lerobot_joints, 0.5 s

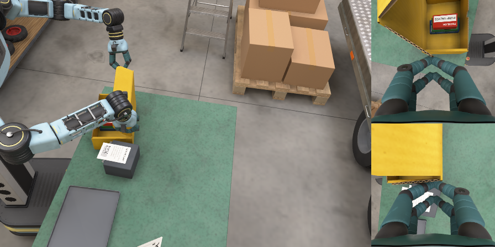R joints 79 35 -81 71 96 -76 34, 580 -136 182, 3 34 -94, 100 0 3, 0, tips 18 -3 129, 19 6 130, -19 6 130, -19 -3 130. L joints 47 45 -42 95 80 -84 34, 526 177 180, 11 -44 -89, -99 -1 -12, 0, tips 18 2 129, 19 -6 131, -19 -5 130, -19 5 130. Torso joints 799. Base. Camera 720 -877 1135, 6 62 -78, 100 -3 6
{"right_j1.pos": 79.3, "right_j2.pos": 34.7, "right_j3.pos": -81.3, "right_j4.pos": 71.5, "right_j5.pos": 96.2, "right_j6.pos": -76.3, "right_j7.pos": 33.8, "right_grip.pos": 0, "right_thumb_x.pos": 17.8, "right_thumb_y.pos": -3.2, "right_thumb_z.pos": 129.0, "right_index_x.pos": 18.6, "right_index_y.pos": 5.7, "right_index_z.pos": 130.5, "right_middle_x.pos": -18.6, "right_middle_y.pos": 6.0, "right_middle_z.pos": 129.7, "right_ring_x.pos": -18.6, "right_ring_y.pos": -3.0, "right_ring_z.pos": 130.0, "left_j1.pos": 47.1, "left_j2.pos": 45.2, "left_j3.pos": -42.2, "left_j4.pos": 94.9, "left_j5.pos": 79.5, "left_j6.pos": -84.5, "left_j7.pos": 33.5, "left_grip.pos": 0, "left_thumb_x.pos": 17.8, "left_thumb_y.pos": 2.4, "left_thumb_z.pos": 128.8, "left_index_x.pos": 18.6, "left_index_y.pos": -6.1, "left_index_z.pos": 131.1, "left_middle_x.pos": -18.6, "left_middle_y.pos": -4.6, "left_middle_z.pos": 129.6, "left_ring_x.pos": -18.6, "left_ring_y.pos": 4.5, "left_ring_z.pos": 129.7, "t1.pos": 799.4, "forward.pos": 0.0, "left.pos": 0.0, "turn_left.pos": 0.0}

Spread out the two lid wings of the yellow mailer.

{"right_j1.pos": 79.2, "right_j2.pos": 34.6, "right_j3.pos": -81.3, "right_j4.pos": 71.4, "right_j5.pos": 96.2, "right_j6.pos": -76.3, "right_j7.pos": 33.7, "right_grip.pos": 0, "right_thumb_x.pos": 18.2, "right_thumb_y.pos": 24.5, "right_thumb_z.pos": 110.0, "right_index_x.pos": 18.6, "right_index_y.pos": -36.2, "right_index_z.pos": 94.6, "right_middle_x.pos": -18.6, "right_middle_y.pos": -32.9, "right_middle_z.pos": 96.6, "right_ring_x.pos": -18.6, "right_ring_y.pos": 36.0, "right_ring_z.pos": 94.9, "left_j1.pos": 43.9, "left_j2.pos": 41.3, "left_j3.pos": -41.3, "left_j4.pos": 95.6, "left_j5.pos": 81.1, "left_j6.pos": -79.0, "left_j7.pos": 34.1, "left_grip.pos": 0, "left_thumb_x.pos": 18.1, "left_thumb_y.pos": -22.6, "left_thumb_z.pos": 110.3, "left_index_x.pos": 18.6, "left_index_y.pos": 34.7, "left_index_z.pos": 95.8, "left_middle_x.pos": -18.6, "left_middle_y.pos": 33.7, "left_middle_z.pos": 95.8, "left_ring_x.pos": -18.6, "left_ring_y.pos": -34.4, "left_ring_z.pos": 95.7, "t1.pos": 799.4, "forward.pos": 0.0, "left.pos": 0.2, "turn_left.pos": 0.0}
